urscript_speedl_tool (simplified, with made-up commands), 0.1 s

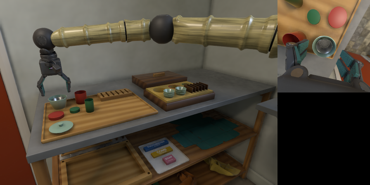R -389 258 709, -4 100 8, -89 0 -45, 94. Camera 349, 0 36 93, 100 1 0

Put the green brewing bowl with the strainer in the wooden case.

speedl(in_tool([-0.002, -0.007, 0.011, 0.08, 0.24, -0.01]), a=5)
rq_move(40)
